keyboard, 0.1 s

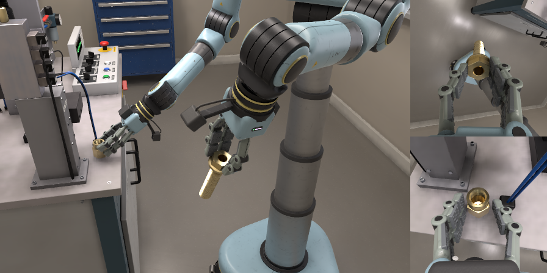R -302 590 895, -78 57 -28, -34 -1 94, 44. L 30 364 508, -24 92 29, -41 -37 83, 32. Camera 1471, 0 53 85, 100 0 0

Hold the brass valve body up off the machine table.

R> a2 f2 s1 L> x32
